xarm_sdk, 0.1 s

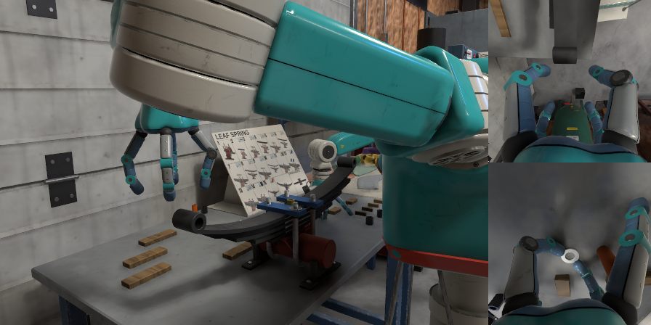R 402 -338 -1, 0 1 -100, 56 -83 -1, 22, tips 0 -18 110, 93 0 111, 0 17 110, -93 0 111. L 376 367 262, -1 -1 -100, -78 -63 1, 77, tips 0 45 123, 45 0 123, 0 -45 123, -45 0 123. Base. Camera 18 755 381, 51 -84 -17, -86 -52 -3
right.set_servo_cartesian([401.6, -337.7, -1.4, -179.7, -0.1, 34.0])
right.set_gripper_position(149)
right.move_thumb(0.0, -18.2, 110.3)
right.move_index(92.8, 0.0, 111.3)
right.move_middle(0.0, 17.4, 110.3)
right.move_ring(-93.1, 0.0, 111.1)
left.set_servo_cartesian([375.9, 367.1, 262.2, 179.5, -0.1, -51.3])
left.set_gripper_position(517)
left.move_thumb(0.0, 45.0, 122.8)
left.move_index(44.8, 0.0, 123.2)
left.move_middle(0.0, -45.2, 123.2)
left.move_ring(-45.4, 0.0, 123.2)
base.move(0.0, 0.0, 0.0)

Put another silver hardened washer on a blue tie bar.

right.set_servo_cartesian([402.2, -337.7, 1.8, -179.6, -0.1, 34.0])
right.set_gripper_position(49)
right.move_thumb(0.0, -16.0, 109.1)
right.move_index(88.5, 0.0, 114.7)
right.move_middle(0.0, 12.8, 107.9)
right.move_ring(-88.7, 0.0, 114.5)
left.set_servo_cartesian([376.0, 367.0, 262.3, 179.5, -0.1, -51.3])
left.set_gripper_position(516)
left.move_thumb(0.0, 45.4, 122.8)
left.move_index(44.5, 0.0, 123.2)
left.move_middle(0.0, -45.0, 123.2)
left.move_ring(-45.0, 0.0, 123.2)
